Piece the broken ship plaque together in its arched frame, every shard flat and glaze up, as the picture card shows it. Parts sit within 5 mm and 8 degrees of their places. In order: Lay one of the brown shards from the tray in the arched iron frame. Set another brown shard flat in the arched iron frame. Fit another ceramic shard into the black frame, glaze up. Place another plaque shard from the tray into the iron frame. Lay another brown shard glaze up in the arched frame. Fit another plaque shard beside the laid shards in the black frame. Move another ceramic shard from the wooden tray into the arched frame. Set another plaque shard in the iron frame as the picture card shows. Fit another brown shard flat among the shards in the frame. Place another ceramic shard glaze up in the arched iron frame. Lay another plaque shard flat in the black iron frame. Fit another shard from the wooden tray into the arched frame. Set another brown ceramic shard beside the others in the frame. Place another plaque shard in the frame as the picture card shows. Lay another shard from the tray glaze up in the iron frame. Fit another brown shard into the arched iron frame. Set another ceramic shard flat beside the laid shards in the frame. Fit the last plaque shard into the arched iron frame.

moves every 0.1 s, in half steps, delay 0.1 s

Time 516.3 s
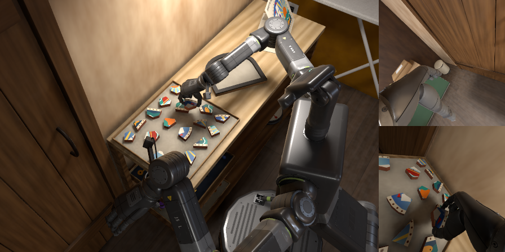C555 R499795485500600500402500517034t515510624i515575625m506544564r491541557l479541552e588738526 L462724333500600500593499536096t515512623i521394624m504394625r487393622l472396602e517720285

R566498620500468500500
R567498622500466500500r500502499
R568500621500466500500
R566500620502466501500
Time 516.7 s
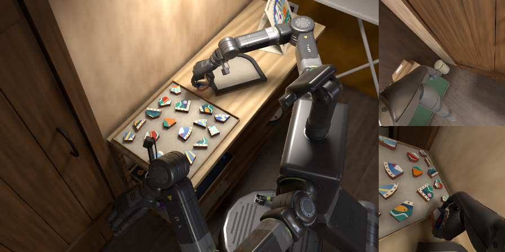C555 R513795511500600499400500494035t515510624i515575625m506545562r490542557l478542551e613740529 L462724334500600500593500536096t515512623i521394624m504394625r487393622l472396602e517719285

R565500618503466500500
R565504615501464498500
R565510615500464500500
R561514610500466500500
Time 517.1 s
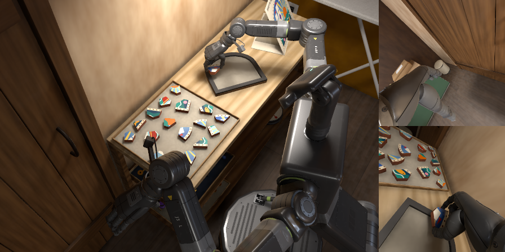C555 R526796537500600500405500470035t515510624i515575625m506545562r490543556l478542551e623742528 L462724334500600500593500536096t515512623i521394624m504394625r487393622l472396602e517719285

R552514594503472500500
R540512573503478500500
R525506542500486500500
R513502519
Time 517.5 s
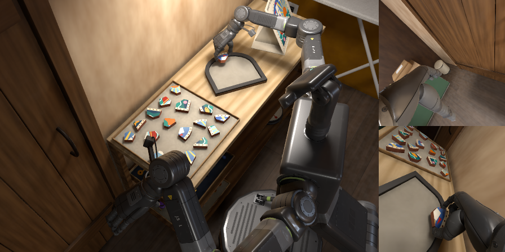C555 R537799558500600499413499451035t515510624i515575625m506545562r490543556l478542551e619743528 L462724334500600500593500536096t515512623i521394624m504394625r487393622l472396602e517719285

R505500507
R502498501503500500500
hold
hold
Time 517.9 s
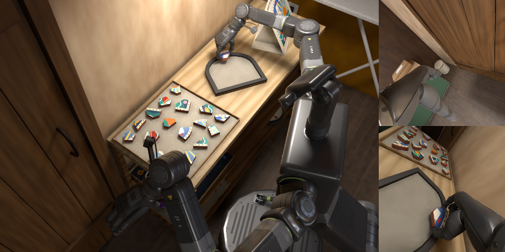C555 R539800561500600499414499449035t515510624i515575625m506545562r490543556l478542551e617743529 L462724334500600500593500536096t515512623i521394624m504394625r487393622l472396602e517719285

hold
hold
R500496497
R500496494
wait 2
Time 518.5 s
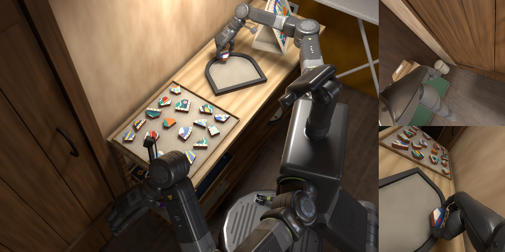C555 R538800560500600500414500449035t515510624i515575625m506545562r490543556l478542551e617743528 L462724334500600500593500536096t515512623i521394624m504394625r487393622l472396602e517719285

hold
R498506496498498499500t500509500i502490499
R496514492498496496500t499508500i501492499m500500501
R498520493t500506500i501493500r500500501
R501518496t500506500i500495500m500500502r500499502l500500501
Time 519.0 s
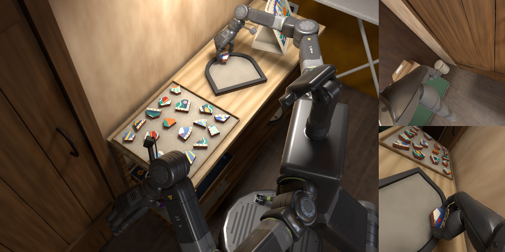C555 R538802559501600499415500447035t514510625i515575625m506545562r490543556l478542551e616743529 L462724334500600500593500536096t515512623i521394624m504394625r487393622l472396602e517719285

R501514498t500505500m500499503l501499502
R501508498i500495499m500499503r500499502l501499502
Rt501504500m500499503r500499502l501499502
R501500498i501496499m500500503r500499502l500499502
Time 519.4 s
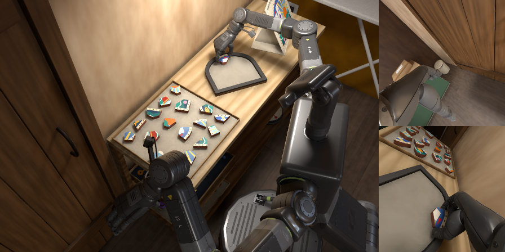C555 R538805559501600499415501447035t514509625i515576626m506544566r490542558l479541553e615744529 L462724334500600500593500536096t515512623i521394624m504394625r487393622l472396602e517719285

Rr500500502
hold
Ri500496500m500500501r500500501l500500501
Rt500504500
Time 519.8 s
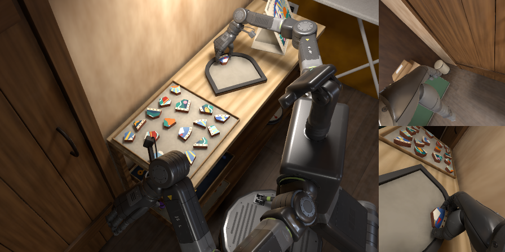C555 R538806559501600499415501447036t515509625i516576625m506544568r490541561l478540555e615744529 L462724334500600500593500536096t515512623i521394624m504394625r487393622l472396602e517719285

Rt500503500i500497500
Rt500501500i500499500
R500494497t500499500i501500500m500500499l500500499
R500492497t500499500i500501500
R501486498t500498500i500502500
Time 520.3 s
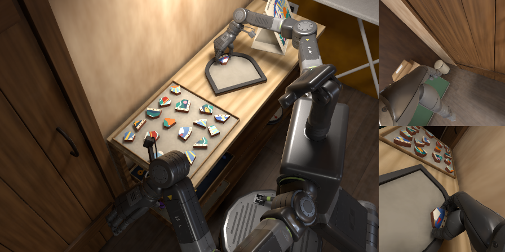C555 R538806559501600499415501447037t514509625i515577626m506544569r490541561l478540555e615744529 L462724334500600500593500536096t515512623i521394624m504394625r487393622l472396602e517719285

R500474497t500497500i500503500
R499462492500498500500t500497500i500504500
R495460472500490500500t500499500i500506500m500500503r500500502l500500502
R493468447500480500500t501502500m500500504r500499503l501499504
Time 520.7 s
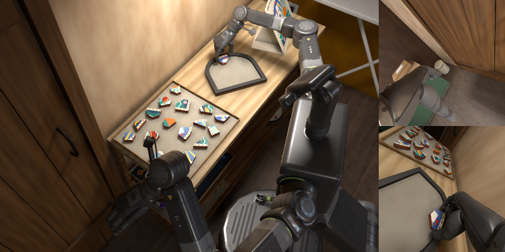C555 R538801559501600499415501447041t514506625i516580626m506544568r490541561l478540555e616743529 L462724334500600500593500536096t515512623i521394624m504394625r487393622l472396602e517719285

R487480413500466500500m500500505r500499503
R481490387500456500500r500500502l501500502
R478496368500450500500i500501500r500500502l500500501
R478498363499446502500t500501500m500500501l500500501
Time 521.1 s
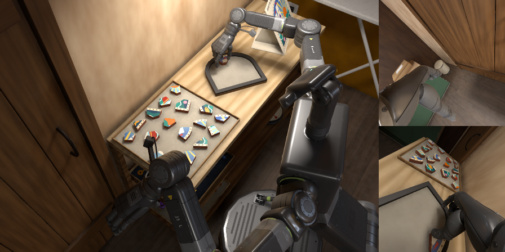C555 R535797542501600500430501429041t515507625i515584626m506544573r490540564l479539558e618743528 L462724334500600500593500536096t515512623i521394624m504394625r487393622l472396602e517719285

R476498361499446502500e468496504
R476498361499446502500e458496503
R476496361499446502500e445498503
R479500361498446499500e433500501
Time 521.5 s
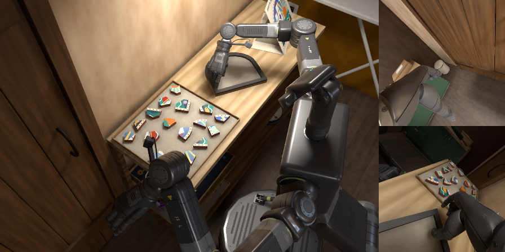C555 R531796512500600501463501407041t515508625i515585626m506544574r490540566l479539559e612743529 L462724334500600500593500536096t515512623i521394624m504394625r487393622l472396602e517719285

R479504364500446500500e419502497
R478506363499446502500e406504491
R478514363497448500500e396508483
R480520373497452500500e393512475
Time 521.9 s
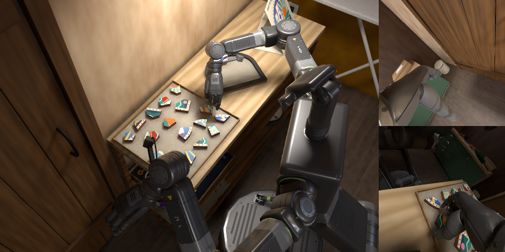C555 R526797483500600501503501400041t515508625i515585626m506544574r490540566l479539559e595743528 L462724334500600500593500536096t515512623i521394624m504394625r487393622l472396602e517719285

R483520391499458502500e404512471
R488516416499466502500e422510471
R493510447499478502500
R498504475499490502500
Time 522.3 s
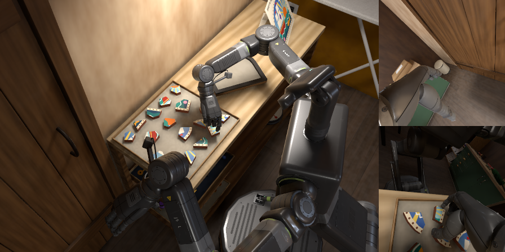C555 R522802459500600500534500406041t515508625i515585626m506544574r490540566l479539559e575745522 L462724333500600500593499536096t515512623i521394624m504394625r487393622l472396602e516719285

R501502493
R503498500500500500500
hold
R502498501
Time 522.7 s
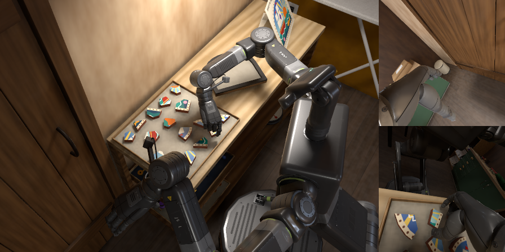C555 R522803456500600500538500408041t515508625i515585626m506544574r490540566l479539559e572746520 L462724333500600500593500536096t515512623i521394624m504394625r487393622l472396602e517719285

hold
hold
hold
R503498503
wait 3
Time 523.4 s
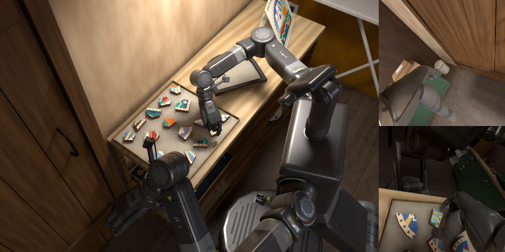C555 R522803456500600500538500408041t515508625i515585626m506544574r490540566l479539559e572746520 L462724333500600500593500536096t515512623i521394624m504394625r487393622l472396602e517719285

R502506501t500504500i500497500
R502512501500498500500
R503516500i500496500
R503516500t500503500i500496500
R502516501500498500500t500503500i500496500
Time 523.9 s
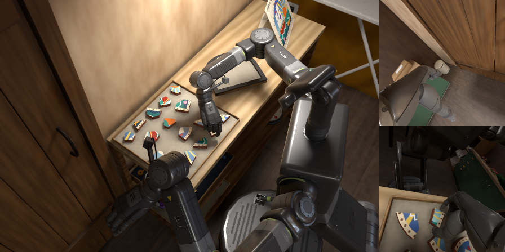C555 R522805456500600500539500408036t515512625i515582626m506544574r490540566l479539559e572747520 L462724333500600500593500536096t515512623i521394624m504394625r487393622l472396602e517719285

R500514500t500503500i500495500
R501508498t500504500i500495500
R503502500t500504500i500494500
Rt500504500i500494500
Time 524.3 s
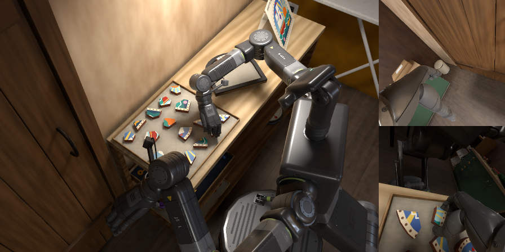C555 R522808456500600500540500408030t515515625i515576626m506544574r490540566l479539559e571748520 L462724333500600500593500536096t515512623i521394624m504394625r487393622l472396602e517719285

Rt499500500i500498500
Rt500504499i500495499
Rt501509499i501491498m500500497r500500498l500501498
Rt501513498i501488497r500500497l501500497
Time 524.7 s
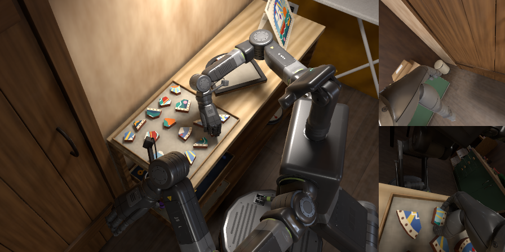C555 R522808456500600500540500408027t515516624i515573626m506544574r490540566l479539559e571748520 L462724333500600500593500536096t515512623i521394624m504394625r487393622l472396602e517719285

R502496501m500500497l501501497
R502490501t501514498i501488498m500500497r500500497l501501497
R502480501m500500497r500500497
R503462500t501513498m500500497l500500498
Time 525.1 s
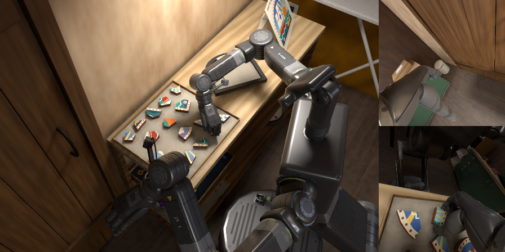C555 R522807456500600500540500408026t515517624i515572625m506544570r490540562l479540555e571748520 L462724333500600500593500536096t515512623i521394624m504394625r487393622l472396602e517719285

R503444503499504502500m500500497r500500497l500500498
R510442516500514500500e530472515
R520454532500530500500m500500497r500501497l500501498e556474524
R531472556500554500500e595484534
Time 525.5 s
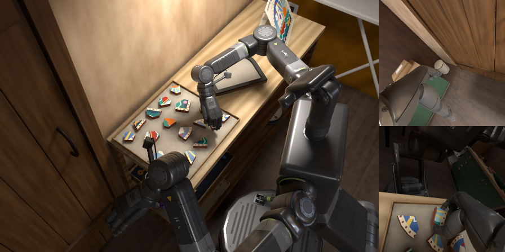C555 R523797459500600500533500406025t515518624i515572626m507544566r491540559l479540553e574744522 L462724333500600500593499536096t515512623i521394624m504394625r487393622l472396602e517719285

R543488576500574500500m500500497l500501498e635494536
R551496591500588500500m500501498r499501499e661496527
R555498596500592500500
R556498598500594500500
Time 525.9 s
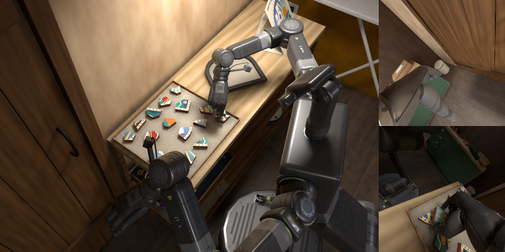C555 R532795475500600500477500403026t515518624i515572626m507544563r490541557l479541551e600742529 L462724334500600500593500536096t515512623i521394624m504394625r487393622l472396602e517719285

R555498596500594500500r500501499
R553498595500594500500
R553498595500596500500
R553498595500596500500e611504450
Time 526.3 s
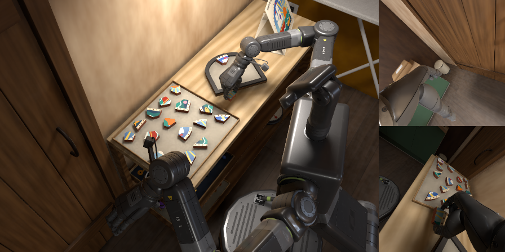C555 R543795496500600500420500440026t515518624i515572626m506545563r490542556l478541551e634742525 L462724334500600500593500536096t515512623i521394624m504394625r487393622l472396602e517719285

R555500596501596498500e590504450
R553500598501596498500e574502453
R552498597500594500500e559496458
R550504595500594500500e540498468
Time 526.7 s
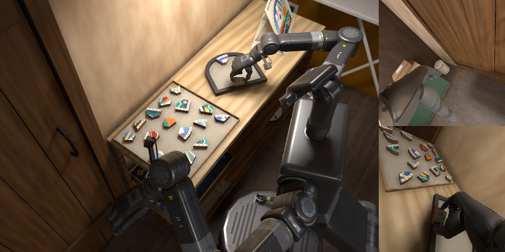C555 R554795517500600500400500507026t515518624i515572626m506545563r490542556l478541551e654742515 L462724334500600500593500536096t515512623i521394624m504394625r487393622l472396602e517719285

R549504597501596498500e524500481
R552510597500596497500e509500492
R550516592500592500500e500500500
R540518576501576498500e494504508
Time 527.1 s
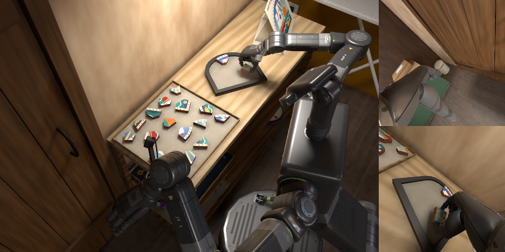C555 R565797538500600499428500569026t515518624i515572626m506545563r490542556l478541551e661742510 L462724333500600500593500536096t515512623i521394624m504394625r487393622l472396602e517719285

R529514562501560498500
R517508538501538498500
R509504518500520497500
hold
